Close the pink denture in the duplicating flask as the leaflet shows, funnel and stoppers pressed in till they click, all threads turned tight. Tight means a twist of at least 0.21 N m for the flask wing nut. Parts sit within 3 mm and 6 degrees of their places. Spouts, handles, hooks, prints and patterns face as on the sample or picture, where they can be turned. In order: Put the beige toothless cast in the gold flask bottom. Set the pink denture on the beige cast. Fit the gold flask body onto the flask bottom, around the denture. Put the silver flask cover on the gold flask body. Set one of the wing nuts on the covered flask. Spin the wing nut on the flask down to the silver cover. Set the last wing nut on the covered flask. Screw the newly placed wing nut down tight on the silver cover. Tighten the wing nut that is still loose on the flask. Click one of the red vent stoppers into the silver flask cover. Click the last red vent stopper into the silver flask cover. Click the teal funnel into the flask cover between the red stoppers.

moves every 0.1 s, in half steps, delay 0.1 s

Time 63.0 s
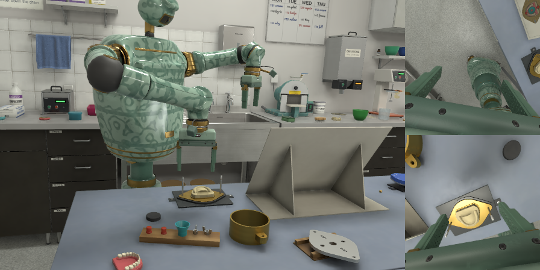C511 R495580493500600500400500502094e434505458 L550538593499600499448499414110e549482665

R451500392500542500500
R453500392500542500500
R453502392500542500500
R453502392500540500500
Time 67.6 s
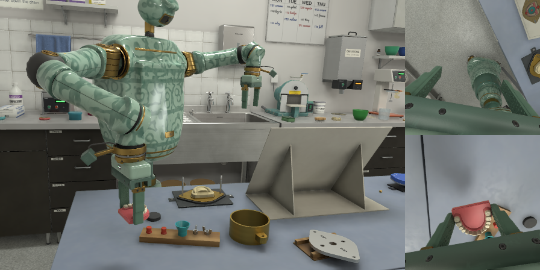C511 R464580424500600499438501579067e403503457 L550538593499600500448499414110e549482665

R548492606502460502500e510490498
R551500609502458500500
R551500609502458500500
R550502612500458500500
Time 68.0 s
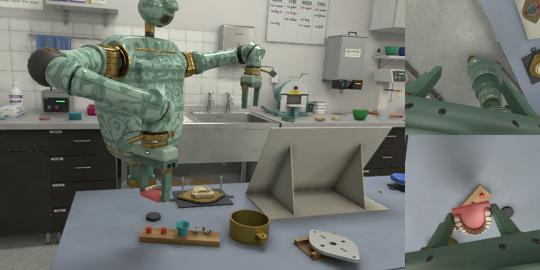C511 R475579446500600499418500557067e406502456 L550538593499600500448499414110e549482665

R550502612500458500500
R549500610502458500500
R549500610502458502500
R549500608500458500500
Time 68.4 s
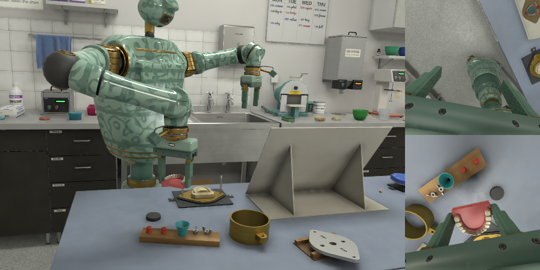C511 R486580470500600500404500529067e417504456 L550538593499600500448499414110e549482665

R549500608500458500500
R549500608500458500500
R551502608500458500500
R548510604502460500500
